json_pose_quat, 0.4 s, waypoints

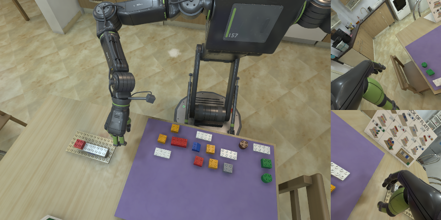R 465 -425 74, 0 -1 -100, 98 -18 0, 39, tips 15 20 124, 24 74 125, 6 74 125, -10 40 66, -21 39 60. L 446 285 305, 0 0 -100, -100 0 0, 96, tips 15 12 123, 21 -106 124, 4 -106 125, -13 -107 122, -28 -104 102. Base. Camera 746 -232 738, -53 -7 -85, -11 99 -1
{"right": {"position": [0.465, -0.425, 0.074], "rotation": [0.003, 0.767, 0.642, -0.005], "gripper": 0.039, "thumb": [0.015, 0.020, 0.124], "index": [0.024, 0.074, 0.125], "middle": [0.006, 0.074, 0.125], "ring": [-0.010, 0.040, 0.066], "little": [-0.021, 0.039, 0.060]}, "left": {"position": [0.446, 0.285, 0.305], "rotation": [0.002, 0.707, -0.707, 0.000], "gripper": 0.096, "thumb": [0.015, 0.012, 0.123], "index": [0.021, -0.106, 0.124], "middle": [0.004, -0.106, 0.125], "ring": [-0.013, -0.107, 0.122], "little": [-0.028, -0.104, 0.102]}, "base": [0.000, 0.000, 0.000]}

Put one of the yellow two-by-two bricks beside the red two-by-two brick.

{"right": {"position": [0.432, -0.284, 0.059], "rotation": [0.002, 0.771, 0.637, -0.007], "ring": [-0.010, 0.040, 0.065]}}
